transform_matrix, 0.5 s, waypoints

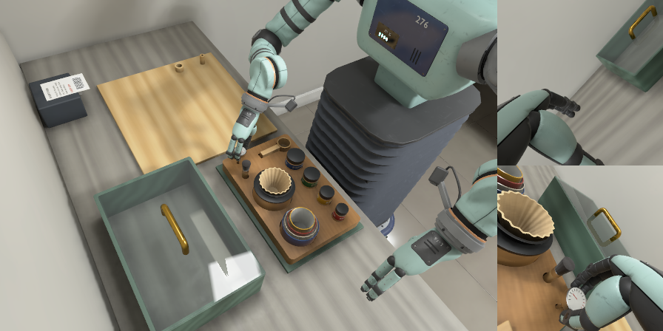R 484 -52 844, 7 1 -100, 91 42 6, 28, tips 12 19 105, 20 60 105, 5 60 105. L 480 382 1000, 0 0 -100, -100 0 0, 81, tips 13 10 103, 18 -89 104, 3 -89 105. Base. Camera 815 417 1529, -37 -49 -79, -85 53 8
right matrix: -0.417 0.907 0.065 0.484 0.909 0.417 0.006 -0.052 -0.022 0.062 -0.998 0.844; gripper: 0.028; thumb: 0.012 0.019 0.105; index: 0.020 0.060 0.105; middle: 0.005 0.060 0.105
left matrix: 0.001 -1.000 -0.002 0.480 -1.000 -0.001 0.000 0.382 0.000 0.002 -1.000 1.000; gripper: 0.081; thumb: 0.013 0.010 0.103; index: 0.018 -0.089 0.104; middle: 0.003 -0.089 0.105
base: 0.000 0.000 0.000

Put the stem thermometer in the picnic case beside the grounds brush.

right matrix: -0.417 0.907 0.065 0.484 0.909 0.418 0.005 -0.052 -0.022 0.061 -0.998 0.844; gripper: 0.042; thumb: 0.012 0.012 0.105; index: 0.020 0.066 0.105; middle: 0.005 0.067 0.105
left matrix: 0.001 -1.000 -0.001 0.480 -1.000 -0.001 0.001 0.382 -0.001 0.001 -1.000 1.000
